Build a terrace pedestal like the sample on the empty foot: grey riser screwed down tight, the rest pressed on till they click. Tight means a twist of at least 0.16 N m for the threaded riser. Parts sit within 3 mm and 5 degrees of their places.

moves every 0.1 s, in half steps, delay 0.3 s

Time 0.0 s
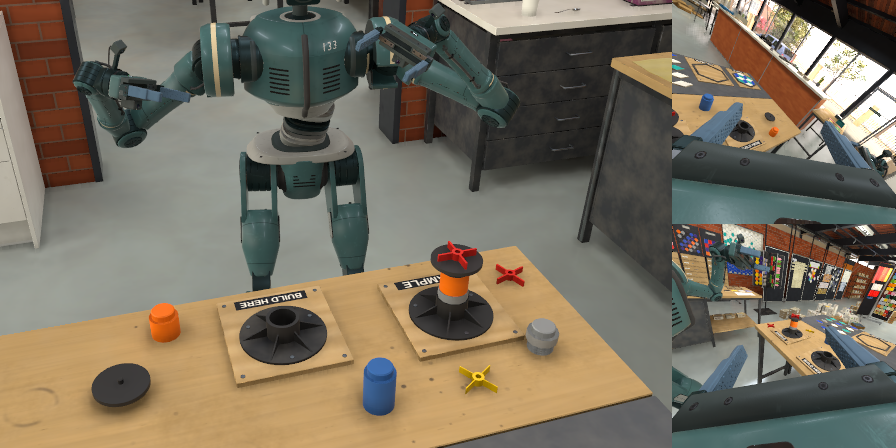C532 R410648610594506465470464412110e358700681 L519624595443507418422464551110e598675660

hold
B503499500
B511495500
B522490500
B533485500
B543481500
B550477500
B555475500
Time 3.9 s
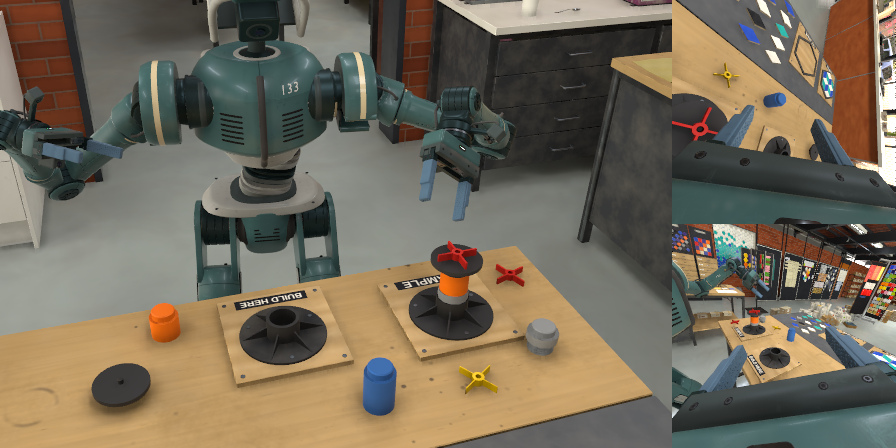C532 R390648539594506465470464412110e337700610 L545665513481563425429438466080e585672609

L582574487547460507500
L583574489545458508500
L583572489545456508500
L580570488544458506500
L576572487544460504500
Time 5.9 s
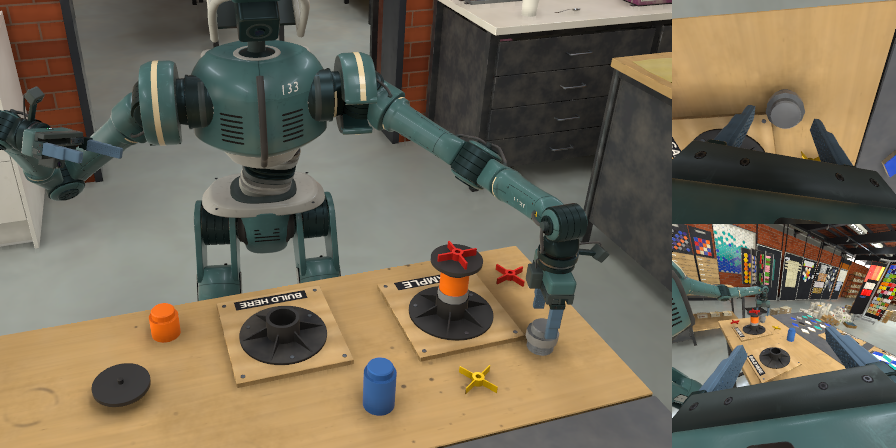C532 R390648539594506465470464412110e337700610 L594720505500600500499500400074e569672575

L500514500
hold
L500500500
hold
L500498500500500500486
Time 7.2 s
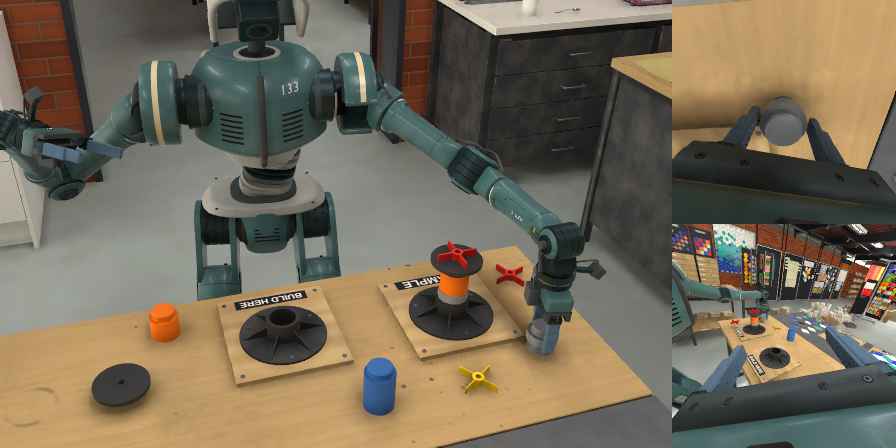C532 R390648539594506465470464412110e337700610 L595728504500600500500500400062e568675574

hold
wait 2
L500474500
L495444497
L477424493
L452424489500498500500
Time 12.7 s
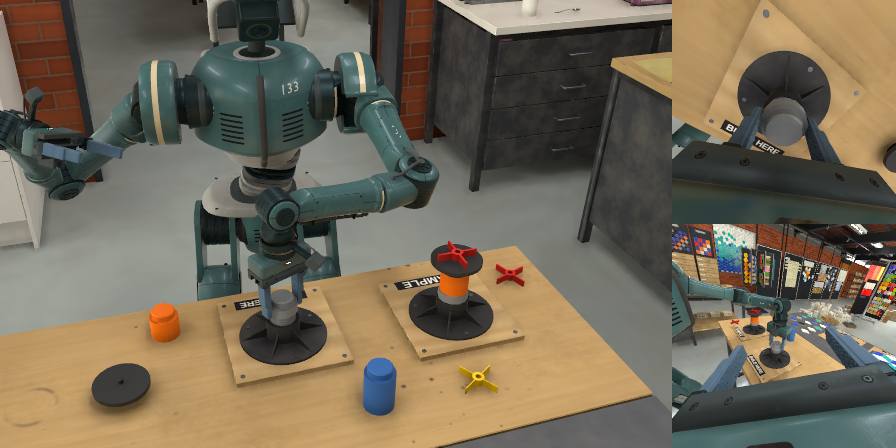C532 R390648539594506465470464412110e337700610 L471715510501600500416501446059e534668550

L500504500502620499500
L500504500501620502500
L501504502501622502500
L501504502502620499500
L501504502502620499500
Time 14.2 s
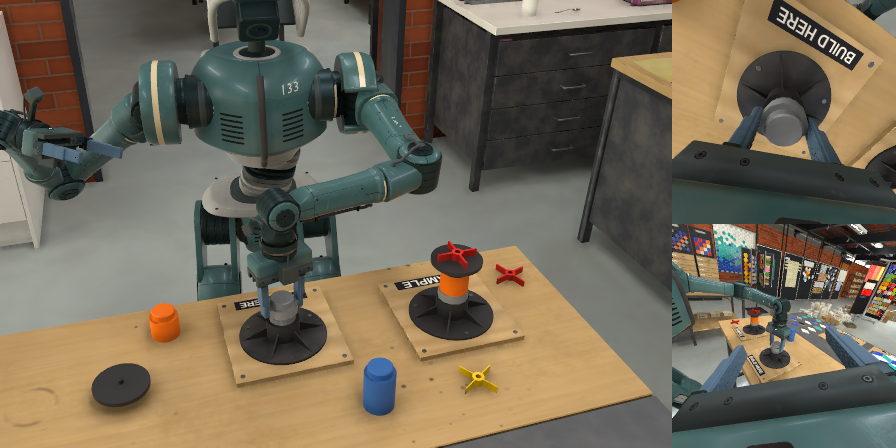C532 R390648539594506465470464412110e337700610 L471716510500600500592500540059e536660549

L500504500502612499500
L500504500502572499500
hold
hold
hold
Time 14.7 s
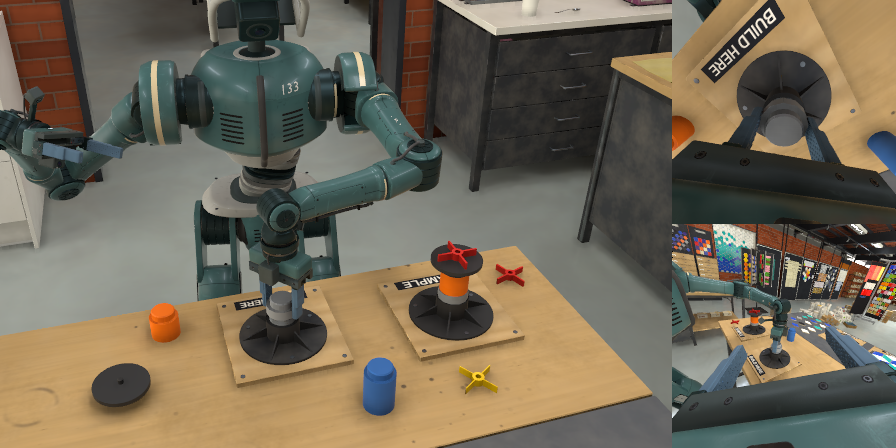C532 R390648539594506465470464412110e337700610 L471716510500600500579500438059e536658549

L500500500500500500500
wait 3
L500502500502450499510
L500502500501400497509
L500500500499380498500
L500498500500378500500
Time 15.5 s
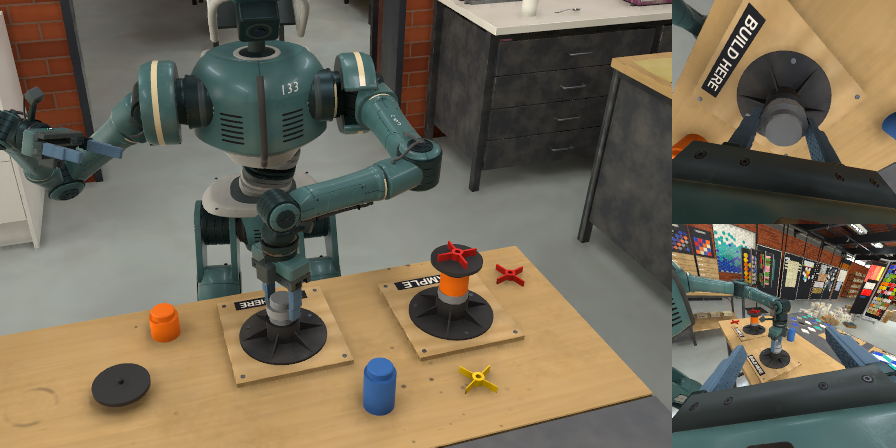C532 R390648539594506465470464412110e337700610 L471716510500600500571500429059e536658549

L500498500500378500500
L500498500500376500500
L500498500500378500500
L500498500499380498500
L500498500499380498500
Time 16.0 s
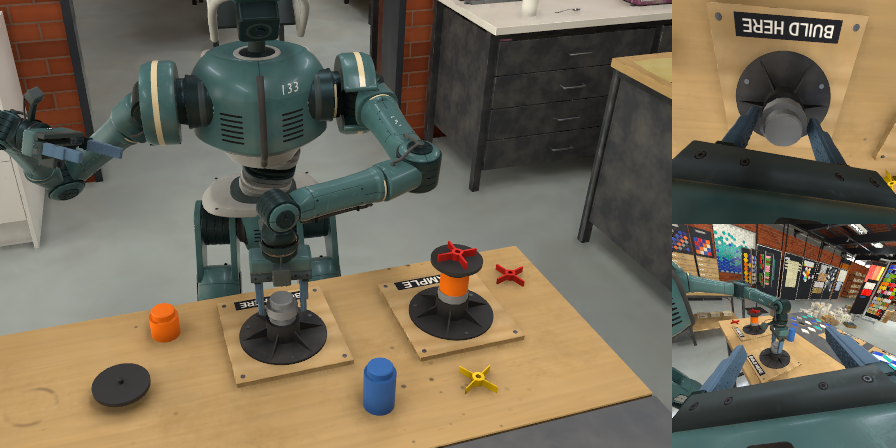C532 R390648539594506465470464412110e337700610 L471716510500600501597499524068e535659549

L498498501500378500500
L500498500500376500500
L500498500499376498500
L500498500499378498500
L500500500500378500500
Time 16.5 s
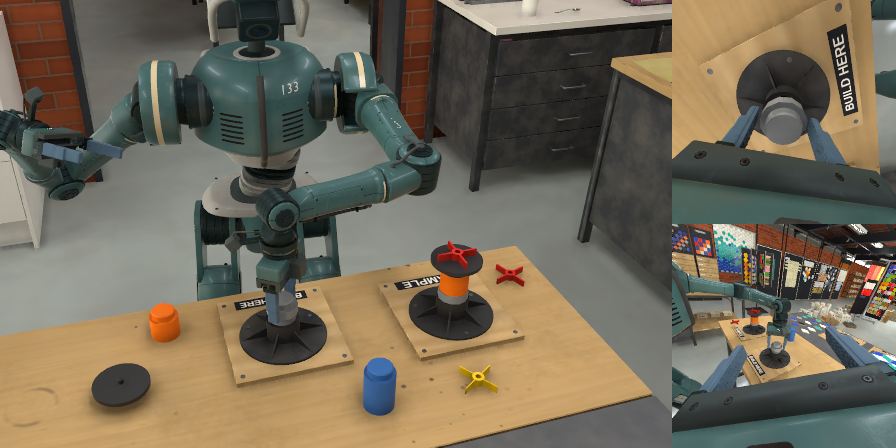C532 R390648539594506465470464412110e337700610 L471715510500600501522499598068e535661549

L500500500498380501500
L500502500499380498500
L500500500499378498500
L500500500500378500500
L500500500500378500500
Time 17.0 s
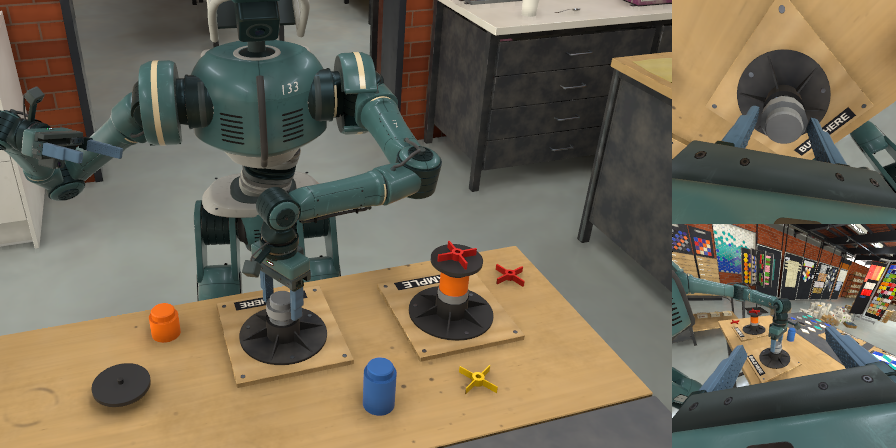C532 R390648539594506465470464412110e337700610 L471715510500600501421500562068e535663549

L500500500500376500500
L500500500499378498500
L500500500499380498500
L500500500500378500500
L500500500500392500488
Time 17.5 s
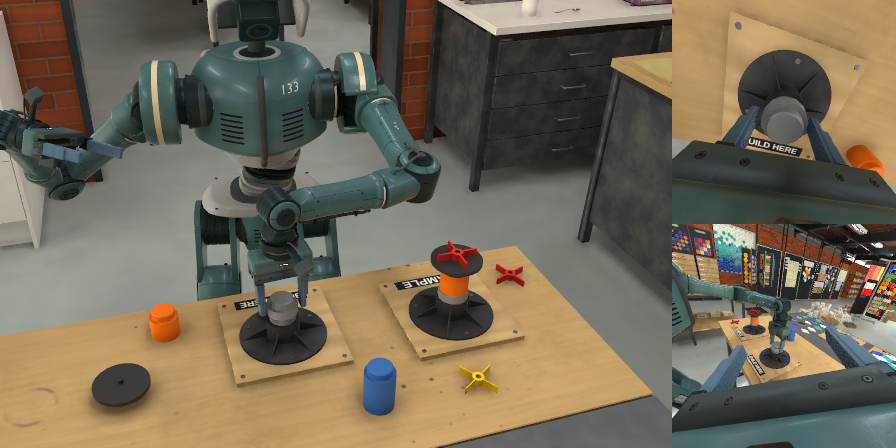C532 R390648539594506465470464412110e337700610 L471715510500600501411500455068e535665550

L500502500500476500500
L500500500500568500500
L501500502500614500500
L501500502500620500500
L501500502502622499496
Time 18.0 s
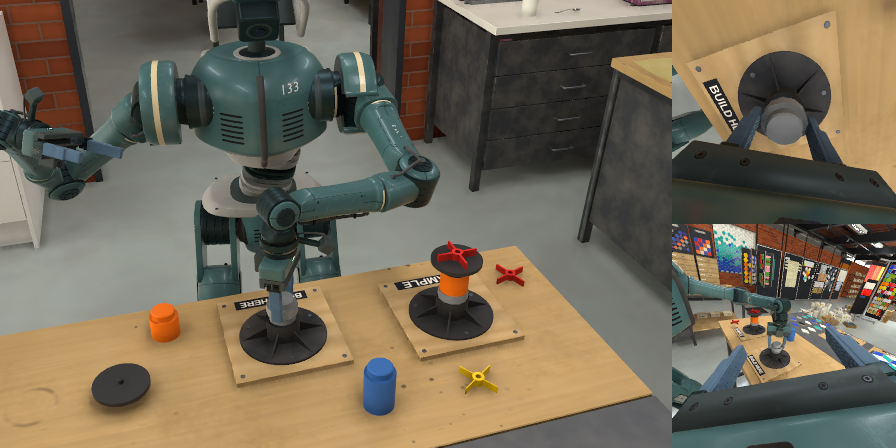C532 R390648539594506465470464412110e337700610 L471715510500600500473500404059e534668550

L501500502502624499500
L501500502503624501500
L501500502502622499500
L501500502500622500500
L501500502501620502500
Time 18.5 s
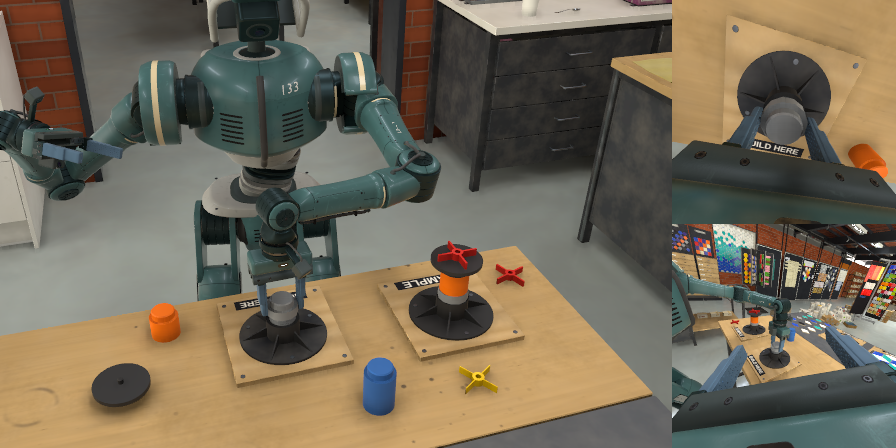C532 R390648539594506465470464412110e337700610 L471715510500600500402500480059e535664549

L501500502502622499500
L501502502502622499500
L501502502503624501500
L503502501503622501500
L503502501503622501500
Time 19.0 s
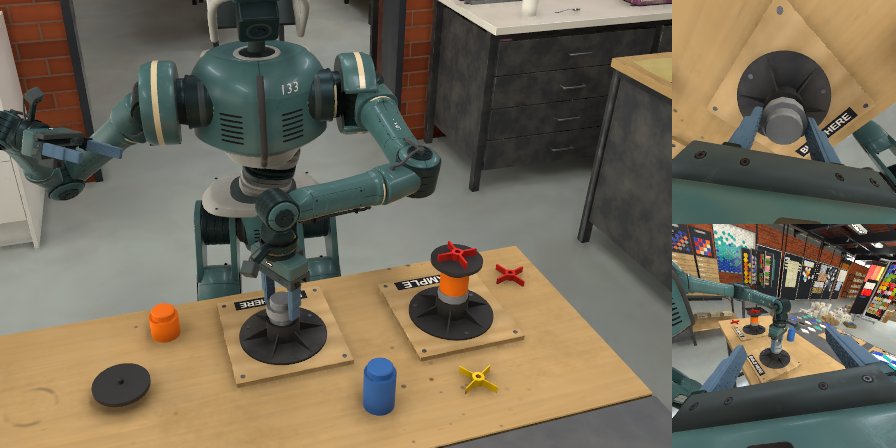C532 R390648539594506465470464412110e337700610 L471716510501600500438500579059e535662549

L503502501503622501500
L503502501502622499500
L502502499502620499500
L502502499502622499500
L502502499502622499500
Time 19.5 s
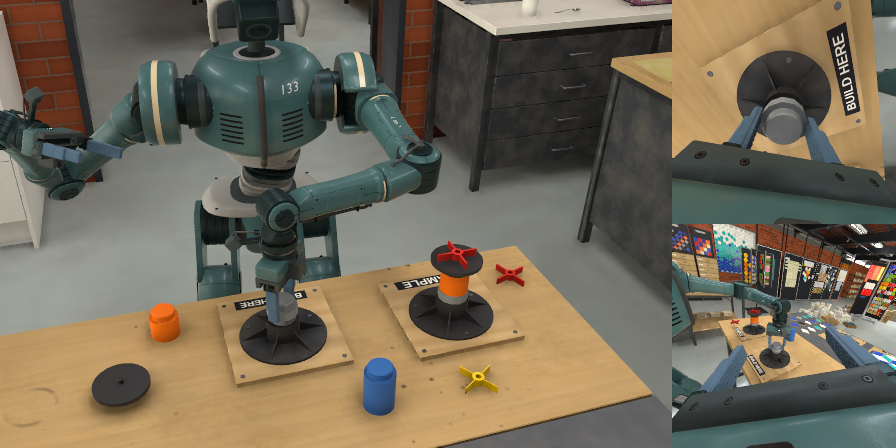C532 R390648539594506465470464412110e337700610 L471716510500600500545500589059e536660549

L502502499502622499500
L500502500500622500500
L500502500500622500500
L500502500500614500500
L500502500500572500500
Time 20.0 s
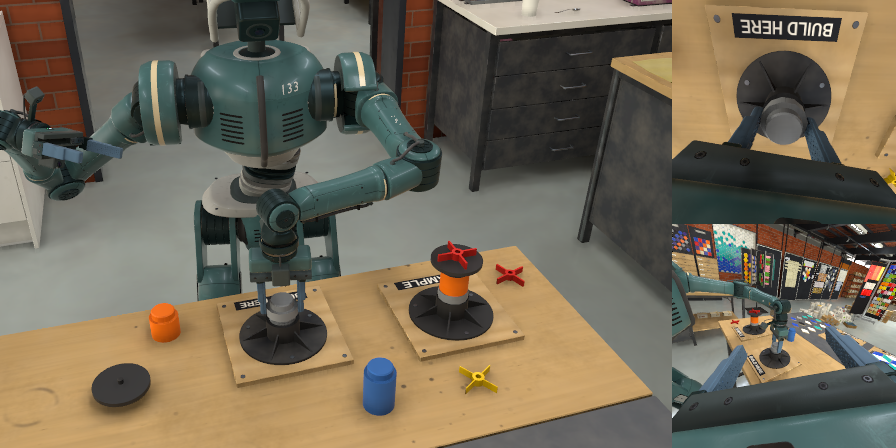C532 R390648539594506465470464412110e337700610 L471716510500600501600500498059e536658549

L500500500500526500500
hold
hold
L500500500500450500510
L500500500500400500500
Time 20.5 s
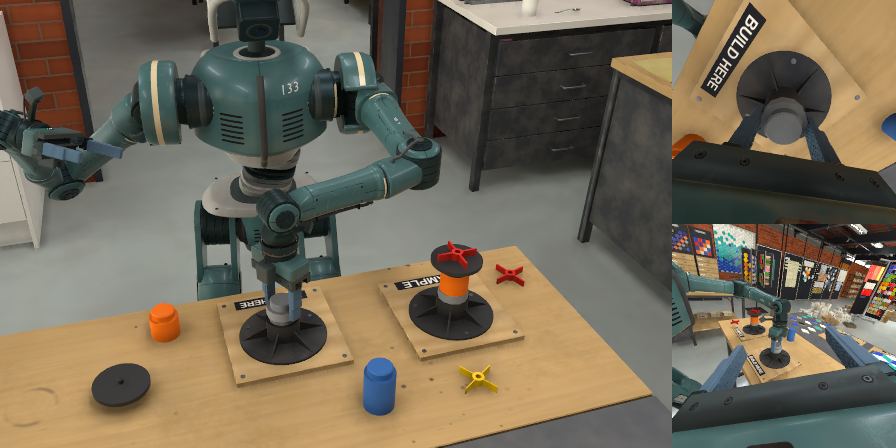C532 R390648539594506465470464412110e337700610 L471716510500600501571500429059e536658549

L500500500500380500500
L500500500500378500500
L500500500500376500500
L500500500499376498500
L500500500499378498500
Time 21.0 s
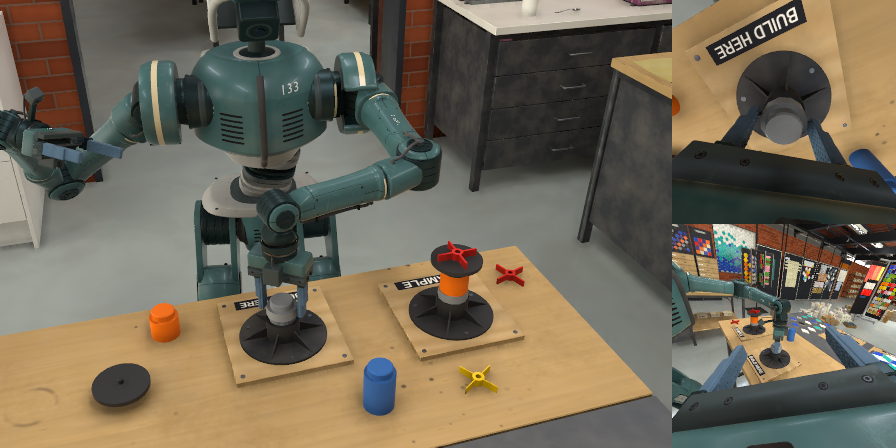C532 R390648539594506465470464412110e337700610 L471716510500600501598500479069e536658549

L500500500500380500500
L500500500500380500500
L500500500500378500500
L500500500500376500500
L500500500500378500500e498514501
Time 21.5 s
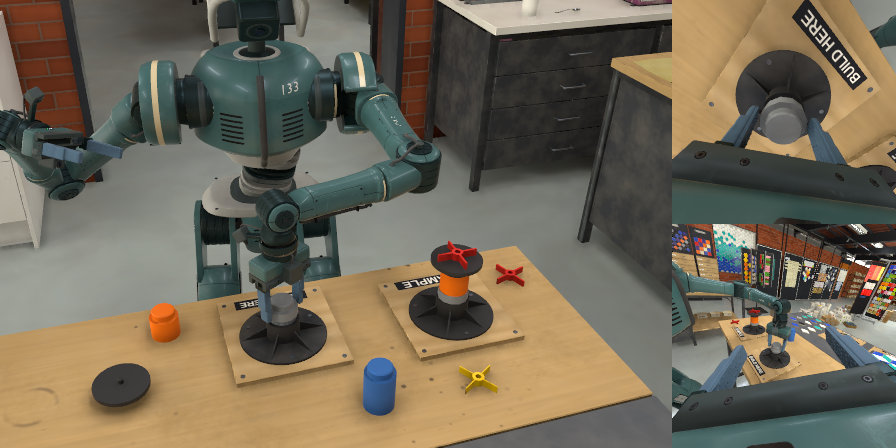C532 R390648539594506465470464412110e337700610 L471716510501600501561499579069e535660549

L500500500499378498500
L500502500499378498500
L500500500499378498500
L500500500500378500500
L500500500500378500500
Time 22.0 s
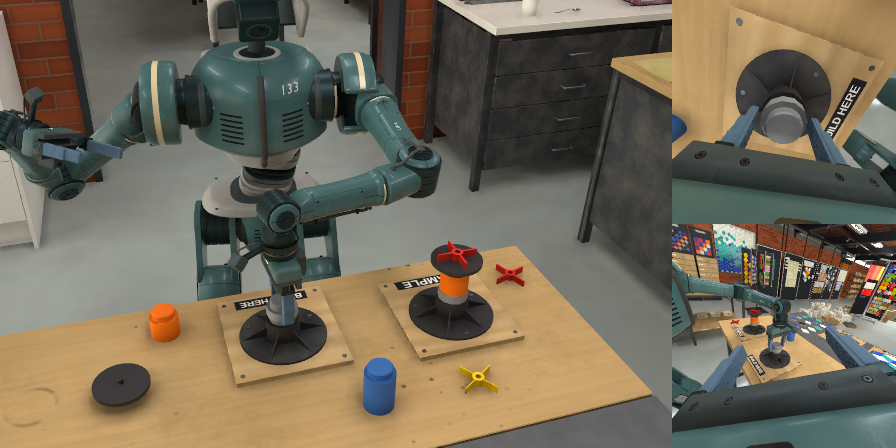C532 R390648539594506466470464412110e337700610 L471716510500600501456499590069e535662549

L500500500499380498500
L500500500499380498500
L500500500499378498500
L500500500500376500500
L500500500500378500500
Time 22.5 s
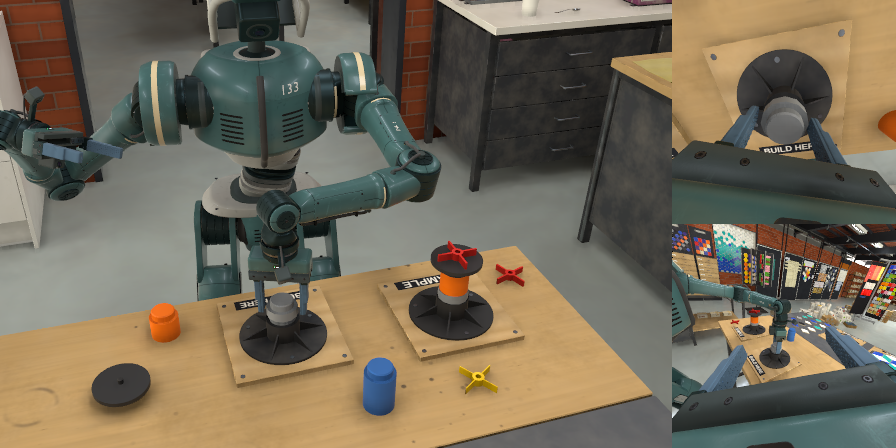C532 R390648539594506465470464412110e337700610 L471716510500600501400500499069e535665549

L500502500499378498500
L500500500499396498487
L500500500500478500500
L500500500500568500500
L500502500500612500500
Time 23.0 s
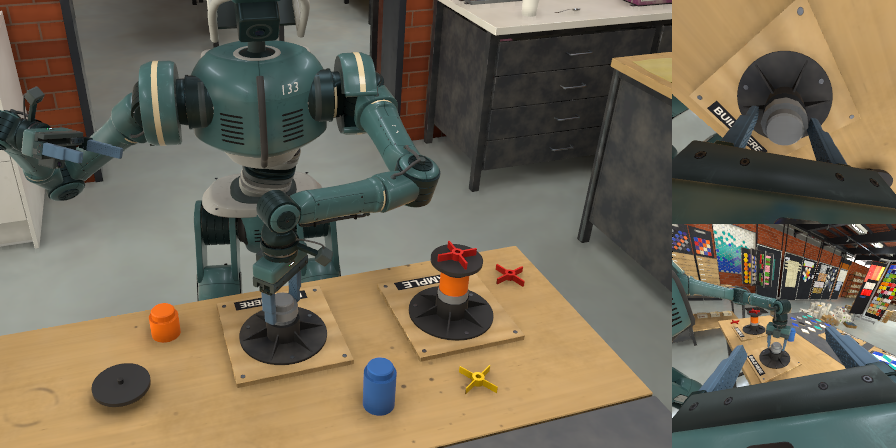C532 R390648539594506465470464412110e337700610 L471716510500600501458501409069e535668550

L499502503501624502500
L499502503501622502496
L501502502500622500500
L501502502500622500500
L501502502501622502500
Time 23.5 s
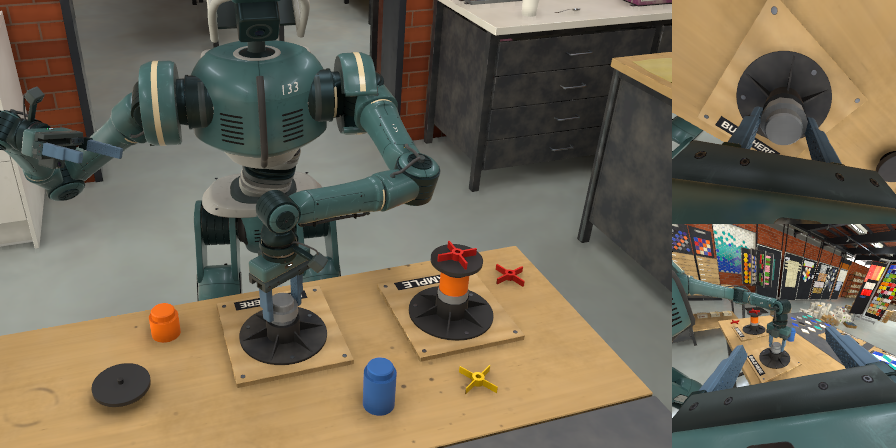C532 R390648539594506465470464412110e337700610 L471716510500600501421501439059e535666550

L501502502503624501500
L501502502503622501500
L501502502503622501500
L501502502503622501500
L503502501503624501500
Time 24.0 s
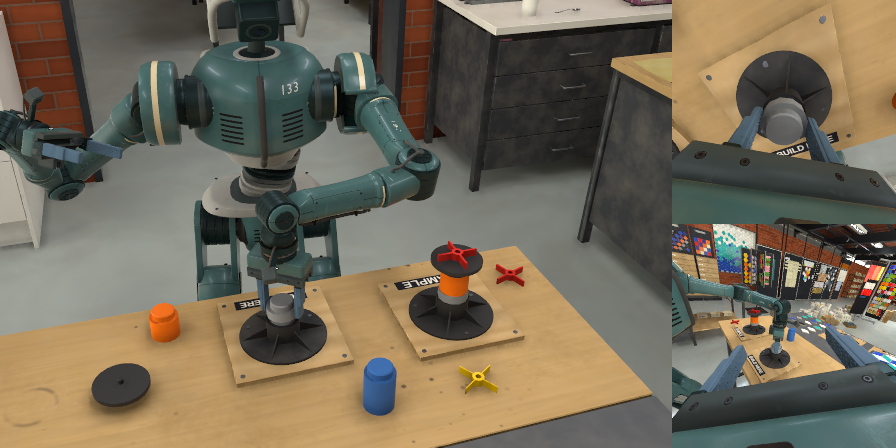C532 R390648539594506465470464412110e337700610 L471717510501600500410501545059e535663549

L503502501503624501500
L503502501503622501500
L503502501503622501500
L503502501502620499500
L502502499502622499500
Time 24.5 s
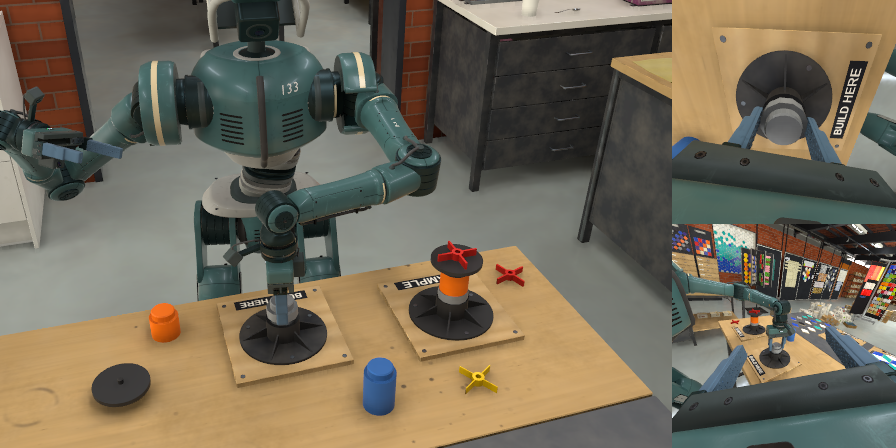C532 R390648539594506465470464412110e337700610 L471717510501600500502500600059e535661549

L502502499502624499500
L502502499502624499500
L502502499502622499500
L502502499500622500500
L500502500500622500500
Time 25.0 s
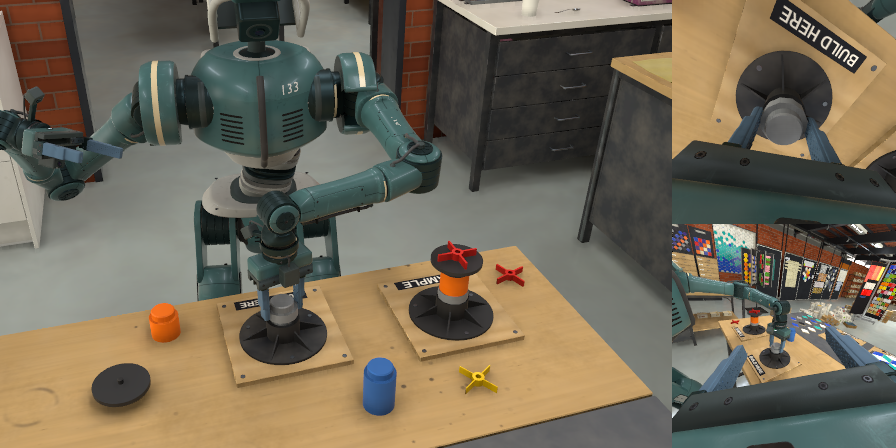C532 R390648539594506465470464412110e337700610 L471717510500600500591500542059e536660549

L500502500500612500500
L500502500500572500500
L500502500500528500500
hold
hold
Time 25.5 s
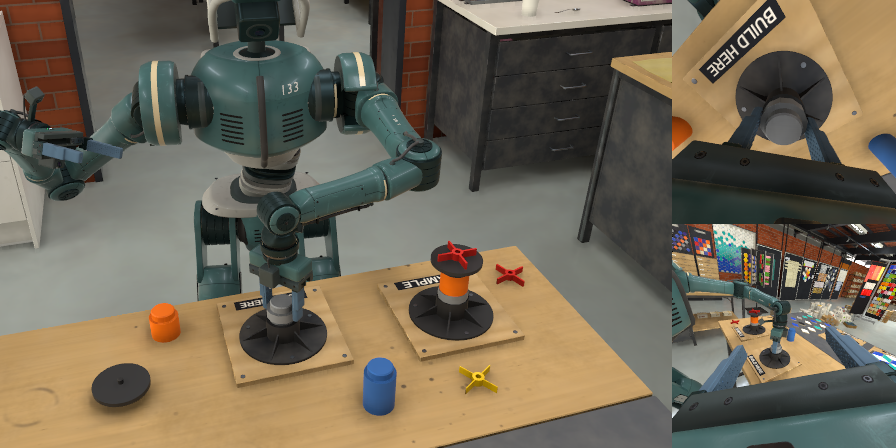C532 R390648539594506465470464412110e337700610 L471717510500600501579500439059e536658549

L500500500500450500510
L500500500499400498509
L500500500499380498500
L497500499500378500500
L500500500500378500500
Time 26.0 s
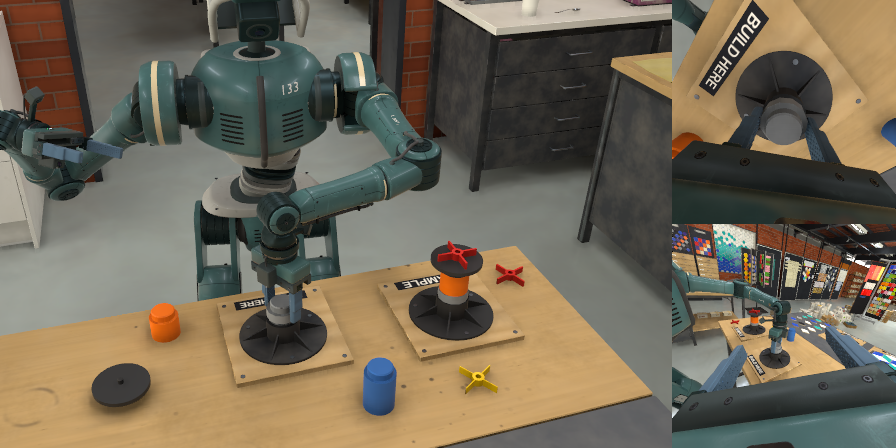C532 R390648539594506465470464412110e337700610 L471717510500600501580500440061e536658549

L500500500500378500500
L500500500499376498500
L500500500499380498500
L500500500500378500500
L500500500500378500500
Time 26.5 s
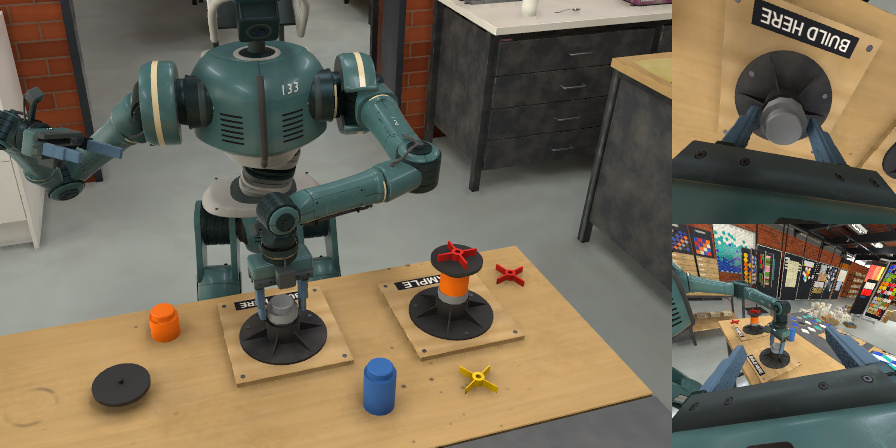C532 R390648539594506465470464412110e337700610 L471718510500600501589499545068e535660549

L500500500499378498500
L500500500499378498500
L500500500500376500500e501518504
L500500500498380501500
L500502500499380498500
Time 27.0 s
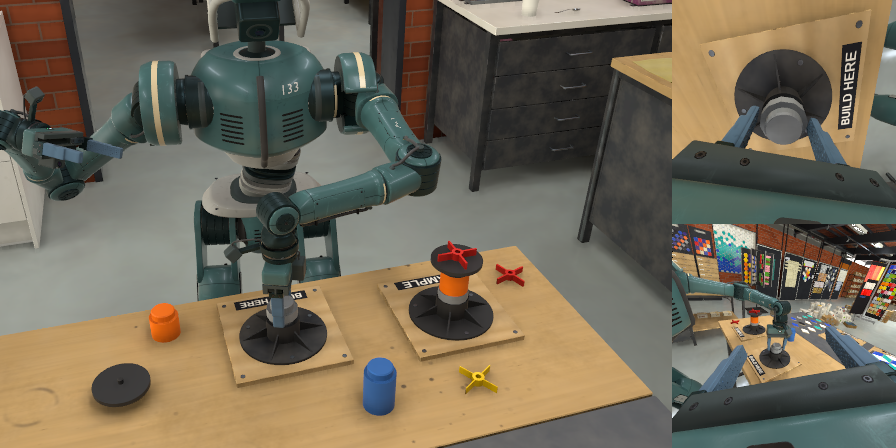C532 R390648539594506465470464412110e337700610 L471718510501600501499499600068e535661549

L500500500499378498500
L500500500500378500500
L500500500500378500500
L502500499499378498500
L500500500499376498500
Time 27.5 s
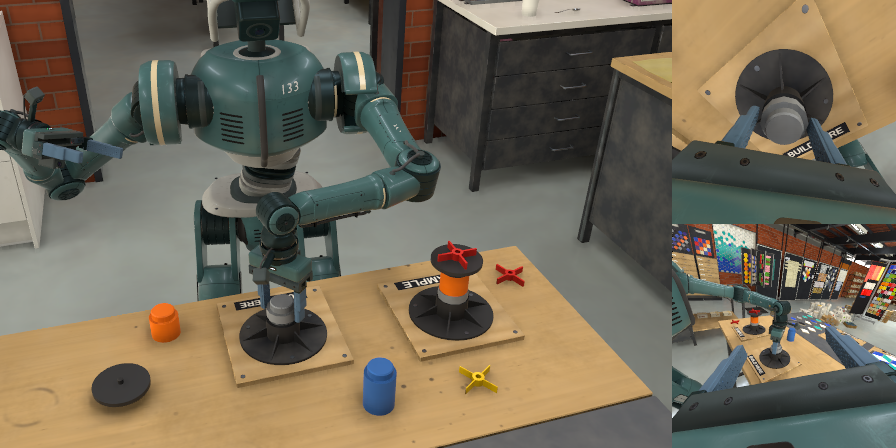C532 R390648539594506465470464412110e338700610 L471718510501600501409500542068e535665549

L498500501500378500500
L500500500500396500488
L500500500500474500500
L500500500500560500500
L501502502500604500500
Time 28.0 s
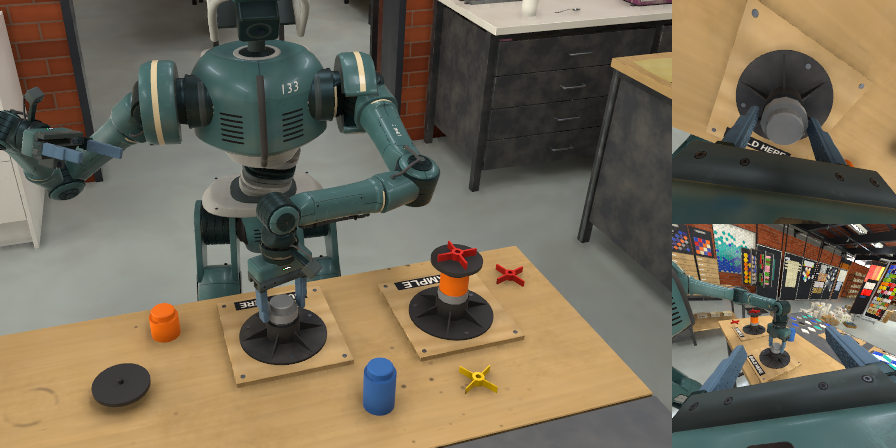C532 R390648539594506465470464412110e338700610 L471717510500600501423501437068e535668550

L501502502500612500500
L501502502500614500496
L501502502502616499500
L501502502502614499500
L501502502500614500500
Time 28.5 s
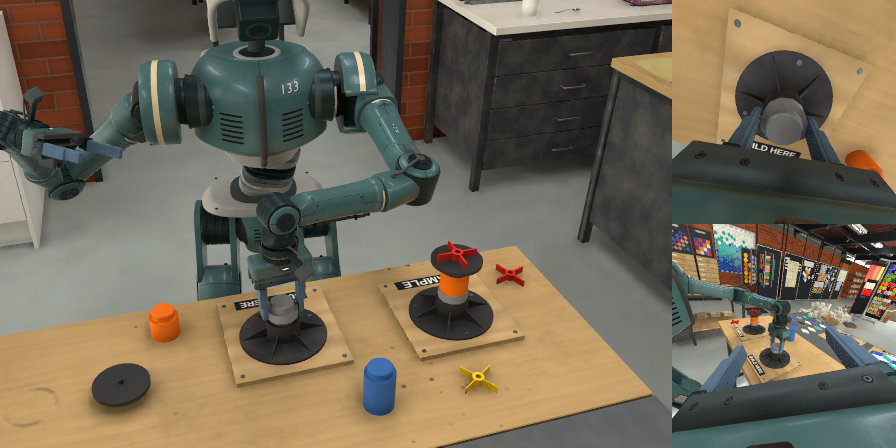C532 R390648539594506465470464412110e338700610 L471718510500600500404500473059e535666550

L501502502502616499500
L501502502502614499500
L503502501503614501500
L503500501503612501500
L503500501503612501500
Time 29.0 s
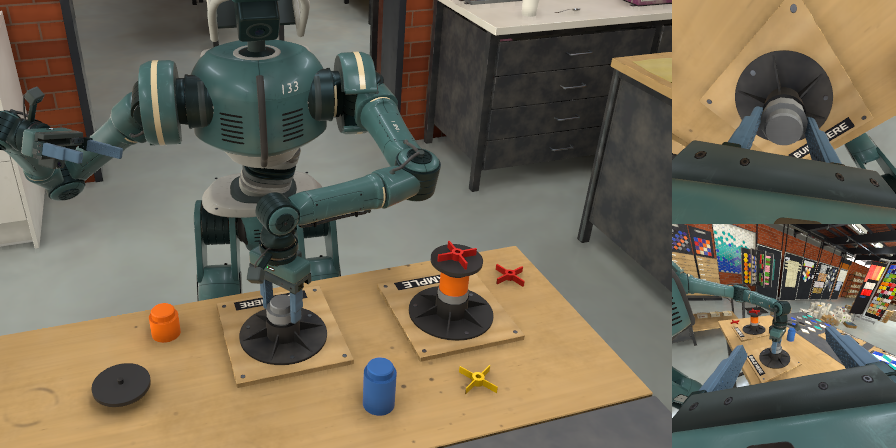C532 R390648539594506465470464412110e338700610 L471718510501600500428500569059e535664549

L503500501503614501500
L503500501503612501500
L503500501502612499500
L502500499502614499500
L502500499502612499500
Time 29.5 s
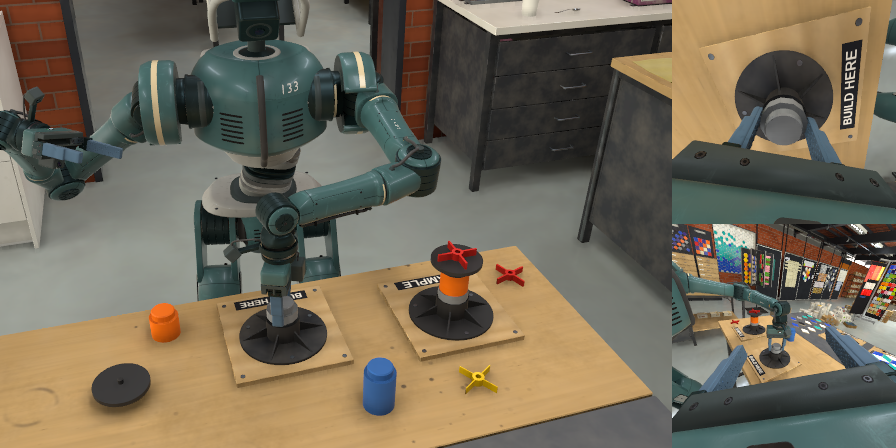C532 R390648539594506465470464412110e338700610 L471718510500600500524500597059e535661549

L502500499502612499500
L502500499502614499500
L502500499502612499500
L500500500500612500500
L500500500500612500500
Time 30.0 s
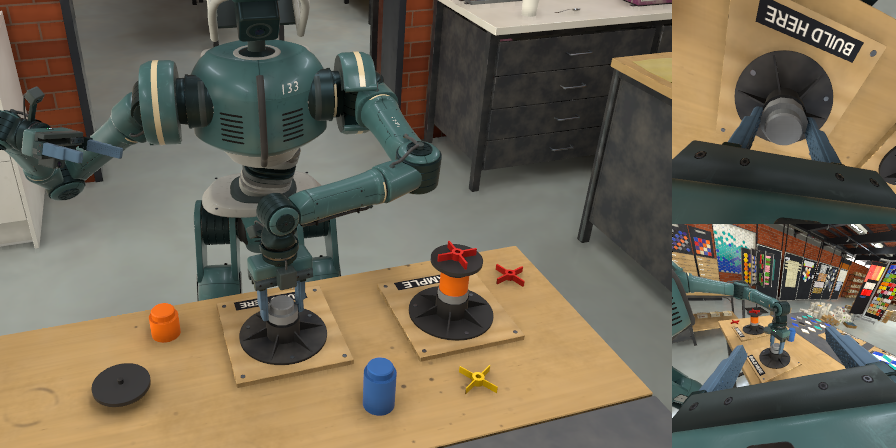C532 R390648539594506465470464412110e338700610 L471718510500600500596500529059e536660549

L500500500500606500500
L500500500500568500500
hold
L500500500500504500500
hold
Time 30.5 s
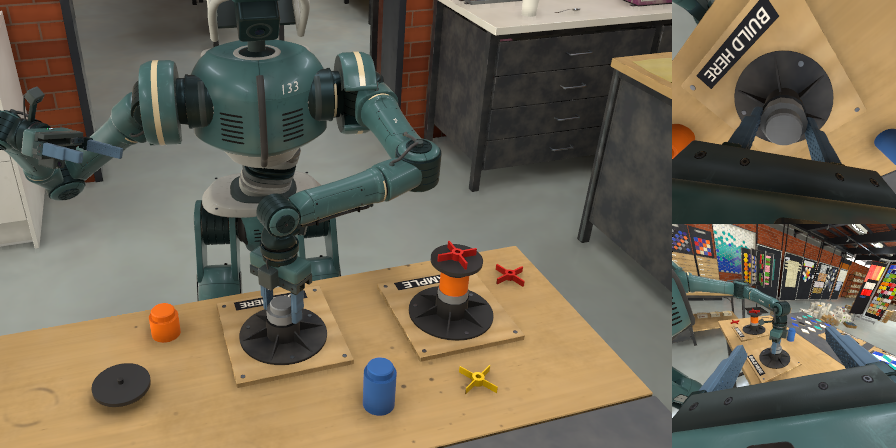C532 R390648539594506465470464412110e338700610 L471718510500600501575500434059e535658549

L500500500500492500510
L500500500500450500509
L500500500500406500500
L500500500500384500500
L500500500500380500500
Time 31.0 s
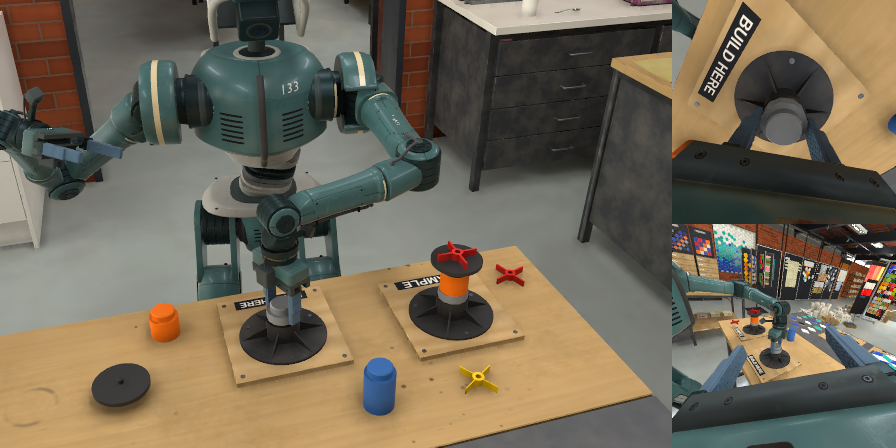C532 R390648539594506465470464412110e338700610 L471718510500600501569500428061e535658549

L500500500499378498500
L500500500499376498500
L500500500500378500500
L500500500500378500500
L500500500500376500500
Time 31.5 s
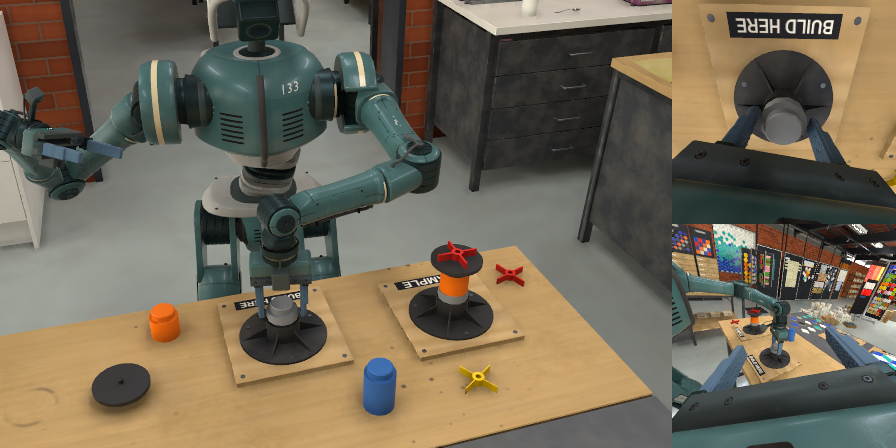C532 R390648539594506465470464412110e338700610 L471718510500600501598499519068e535660549

L498500501500378500500
L500500500500378500500
L500500500499380498500
L500500500499376498500
L500500500499378498500
